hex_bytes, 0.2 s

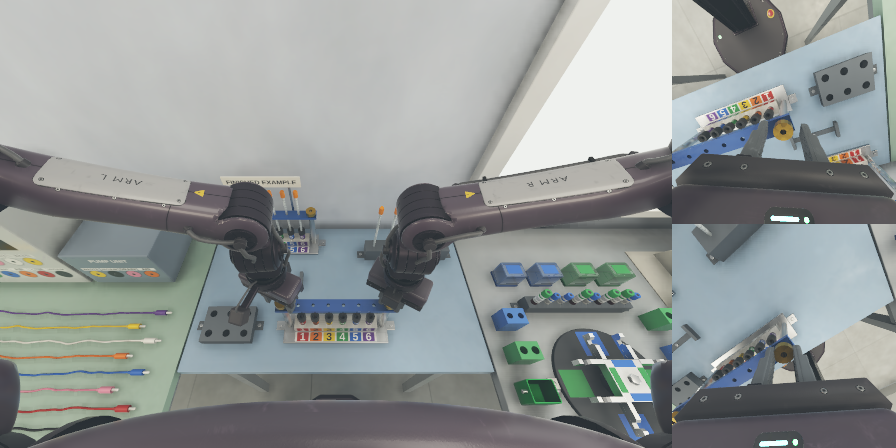R 119 566 223, 0 100 0, 87 0 -50, 25. L -122 564 223, 0 100 0, -90 0 43, 45. Base. Head 0 52. Camera 1583, 0 79 61, 100 0 0

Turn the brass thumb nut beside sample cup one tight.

800800800800800800DA37F47FD83E80480B802DA7800800800800800
